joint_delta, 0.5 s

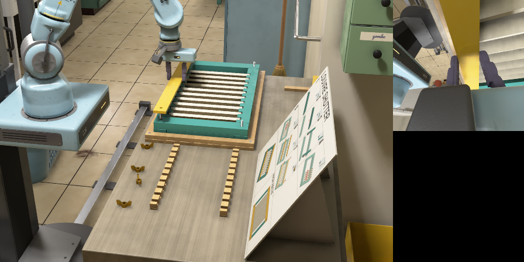R joints -27 22 -7 130 -5 33 -80, 411 133 90, 2 -2 -100, 100 -1 2, 35. Torso joints 513. Base. Camera 752 -1459 773, -14 87 -47, 99 16 0

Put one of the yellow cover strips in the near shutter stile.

R504511503504507481502466 B500500500
